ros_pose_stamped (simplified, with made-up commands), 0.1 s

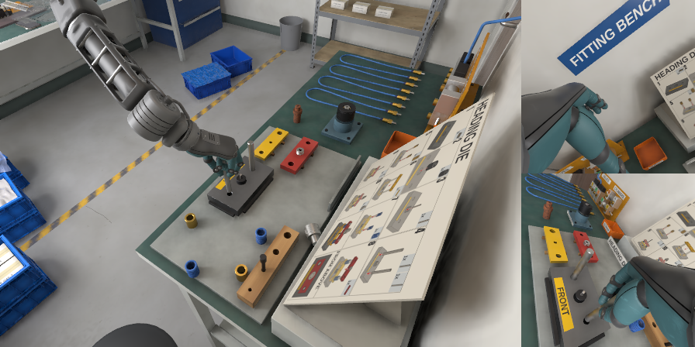R 208 -445 123, 2 2 -100, 72 70 3, 4, tips 15 37 124, 24 55 125, 7 57 125, -10 42 56. L 456 -57 496, 0 0 -100, -100 0 0, 96, tips 15 12 123, 21 -106 124, 4 -106 125, -13 -107 122. Camera 571 -803 658, -39 55 -74, 83 56 -3
right_pose: {position: {x: 0.2081, y: -0.4446, z: 0.1232}, orientation: {x: 0.390, y: 0.921, z: 0.015, w: 0.005}}
right_gripper: {position: 0.0036}
right_thumb: {thumb_x: 0.0153, thumb_y: 0.0373, thumb_z: 0.1238}
right_index: {index_x: 0.0236, index_y: 0.0546, index_z: 0.1252}
right_middle: {middle_x: 0.0067, middle_y: 0.0571, middle_z: 0.1251}
right_ring: {ring_x: -0.0099, ring_y: 0.0422, ring_z: 0.0560}
left_pose: {position: {x: 0.4564, y: -0.0570, z: 0.4965}, orientation: {x: 0.708, y: -0.707, z: 0.000, w: 0.000}}
left_gripper: {position: 0.0960}
left_thumb: {thumb_x: 0.0151, thumb_y: 0.0120, thumb_z: 0.1231}
left_index: {index_x: 0.0211, index_y: -0.1057, index_z: 0.1242}
left_middle: {middle_x: 0.0040, middle_y: -0.1063, middle_z: 0.1253}
left_ring: {ring_x: -0.0125, ring_y: -0.1068, ring_z: 0.1216}

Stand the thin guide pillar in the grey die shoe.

right_pose: {position: {x: 0.2078, y: -0.4448, z: 0.1204}, orientation: {x: 0.389, y: 0.921, z: 0.008, w: 0.005}}
right_gripper: {position: 0.0000}
right_thumb: {thumb_x: 0.0164, thumb_y: 0.0527, thumb_z: 0.1181}
right_index: {index_x: 0.0217, index_y: 0.0458, index_z: 0.1215}
right_middle: {middle_x: 0.0060, middle_y: 0.0480, middle_z: 0.1210}
right_ring: {ring_x: -0.0099, ring_y: 0.0414, ring_z: 0.0564}
left_pose: {position: {x: 0.4563, y: -0.0570, z: 0.4965}, orientation: {x: 0.708, y: -0.707, z: 0.000, w: 0.000}}
